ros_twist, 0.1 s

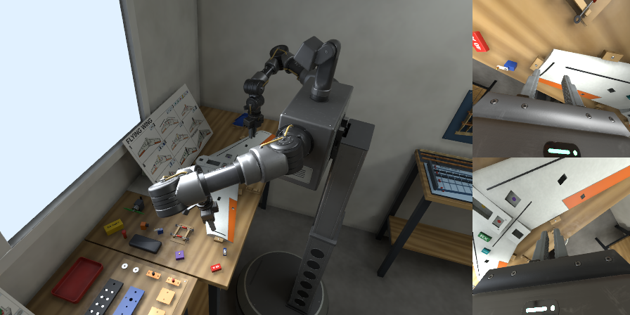R 402 -286 172, 0 0 -100, -37 -93 0, 12. L 326 280 79, -19 -13 -97, 57 -82 0, 44. Base. Camera -103 1012 1116, 33 -71 -62, -89 -45 4

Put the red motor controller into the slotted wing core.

right_twist: {linear: {x: 0.000, y: 0.000, z: 0.000}, angular: {x: 0.00, y: 0.00, z: 0.00}}
right_gripper: {position: 0.012}
left_twist: {linear: {x: -0.099, y: 0.208, z: -0.001}, angular: {x: -0.12, y: 0.04, z: 0.29}}
left_gripper: {position: 0.044}
cmd_vel: {linear: {x: 0.000, y: 0.000}, angular: {z: 0.00}}
